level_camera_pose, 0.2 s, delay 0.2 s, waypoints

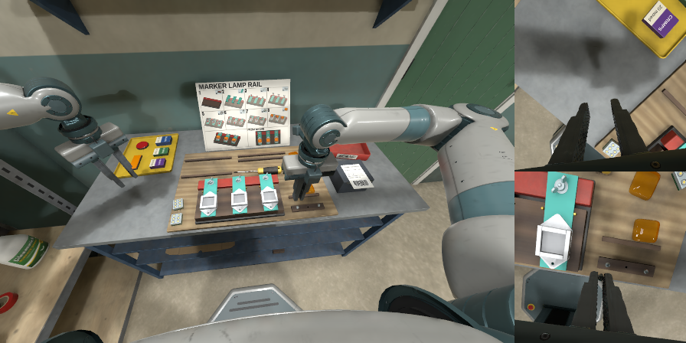R 132 464 301, 0 100 1, 99 0 13, 8. L -416 427 341, 0 100 0, 53 0 85, 33. Base. Camera 575, 0 75 66, 100 0 0
R533616325500600501599500513008 L396607335500600500553500585033 B500500500

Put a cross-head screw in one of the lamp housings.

R505616322500600500599500514007 L396607335500600500554500584033
